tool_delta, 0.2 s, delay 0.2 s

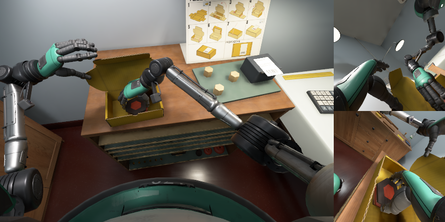R -125 491 338, -3 100 3, -100 -3 -4, 77, tips 13 5 125, 22 97 126, 5 97 126, -12 93 119, -27 93 108. L -247 313 372, 80 44 40, -51 86 8, 96, tips 16 18 120, 21 -106 124, 4 -106 125, -12 -107 121, -28 -104 102. Base. Head 0 54. Camera 1358, 0 84 54, 100 0 0

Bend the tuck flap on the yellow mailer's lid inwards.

R502497511503504500485t505546490i499473500m500483499r500498502l500500500 L490509482499510466500t499495503i500500500m500501500r500500500l500500501 B500500500
